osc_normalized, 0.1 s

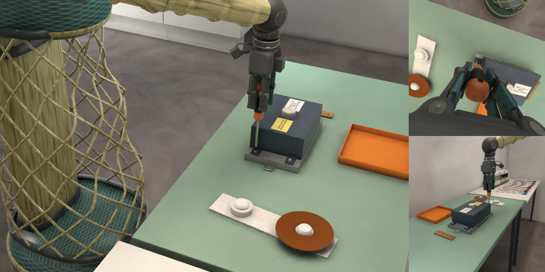R 738 -154 1009, 0 1 -100, 1 100 1, 30. Camera 1088 -1362 1701, -32 78 -54, 92 40 3

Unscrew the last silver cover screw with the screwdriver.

[0.003, 0.002, 0.000, -0.005, 0.001, 0.306, 0.62]
